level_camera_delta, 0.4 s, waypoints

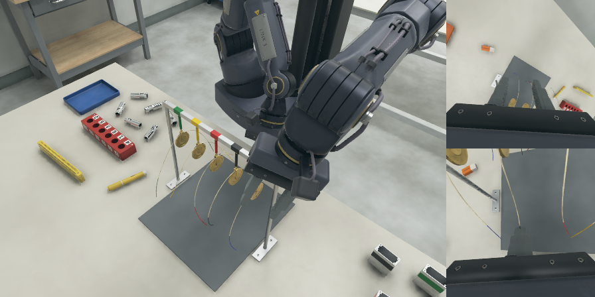R 98 665 570, -18 88 -45, -77 16 61, 0. L 60 451 309, -33 94 -5, -91 -30 27, 42. Base. Camera 1654, 0 72 70, 100 0 0

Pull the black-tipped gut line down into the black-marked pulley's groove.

R500500500 L500500500 B500500500
